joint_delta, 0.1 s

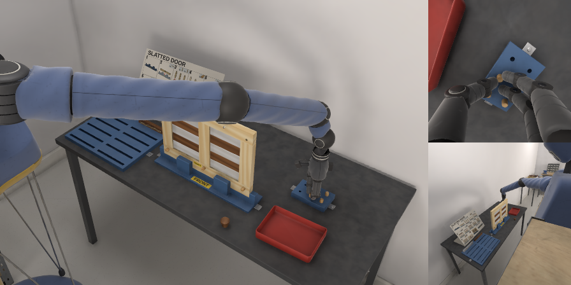R joints 79 45 -123 38 -56 25 63, 847 -765 28, 0 -1 -100, 86 50 -1, 3, tips 0 -14 176, 15 14 178, -15 8 177. Torso joints 812. Base. Camera -396 -1228 1331, 62 46 -64, 60 -80 0

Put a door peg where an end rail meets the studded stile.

R497500501500504499501497t500506498i500494499m500499500 B500500500
